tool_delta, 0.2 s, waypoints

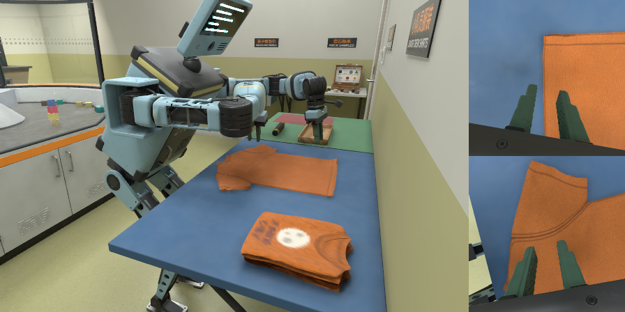R 84 361 1171, 10 96 26, 93 0 -37, 26. L 340 348 1125, 17 98 -6, -57 5 -82, 26. Base. Camera 439, 0 35 94, 100 0 0

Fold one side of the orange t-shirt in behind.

R532503515500503499500 L520498512500502490500 B500500500
